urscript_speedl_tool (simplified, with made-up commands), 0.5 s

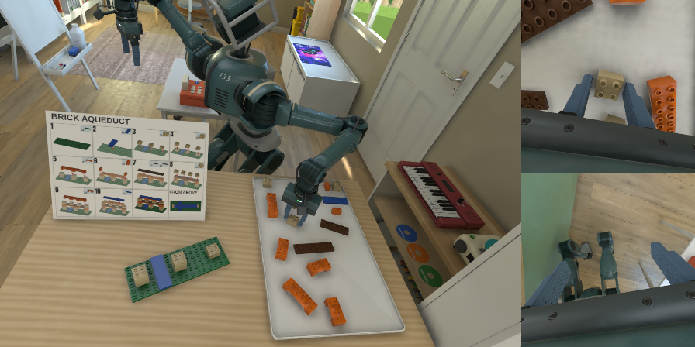R -405 451 1068, 0 100 0, -58 0 82, 110. L 230 700 590, 0 100 1, -90 0 44, 42. Base. Camera 1526, 11 66 74, 99 -17 0

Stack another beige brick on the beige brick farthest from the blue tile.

right: speedl(in_tool([0.000, 0.000, 0.000, 0.00, 0.00, 0.00]), a=5)
right: rq_move(0)
left: speedl(in_tool([0.000, 0.000, 0.001, 0.00, 0.00, 0.00]), a=5)
left: rq_move(255)
set_base([0.000, 0.000, 0.000])
